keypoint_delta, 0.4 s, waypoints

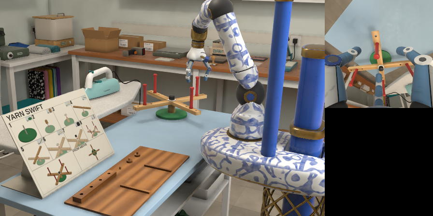R 160 431 1874, -6 99 9, -100 -6 7, 89, tips 0 -53 147, 45 26 147, -45 26 147. Base. Camera 1465, 0 30 95, 100 -2 0

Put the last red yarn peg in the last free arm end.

R503473463519494482509507478t500500500i501500500m499500500 B500500500
